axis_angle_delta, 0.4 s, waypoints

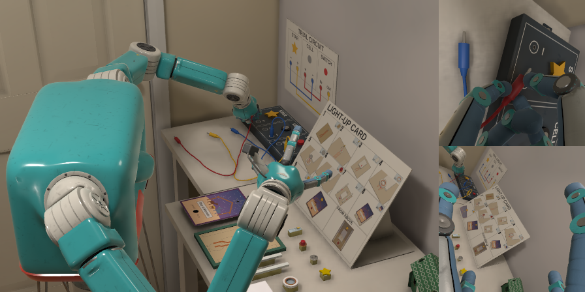R 438 -194 432, 32 94 -11, 94 -33 -12, 126, tips 0 -73 123, 72 0 123, 0 72 123, -72 0 123. L 414 717 58, 24 56 -79, -3 82 57, 0, tips 0 25 123, 10 0 126, 0 17 79, -11 0 125. Base. Camera 290 -1390 1159, 1 87 -50, 100 -2 -2

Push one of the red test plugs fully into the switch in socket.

right position: 0.0 0.0 0.0
left position: 0.4 0.1 0.0; rotation: 0.22 -0.77 -0.60 0.8; thumb: 0.0 0.0 0.0; index: -0.6 0.0 -0.2; middle: 0.0 0.0 0.1; ring: 0.6 0.0 -0.3
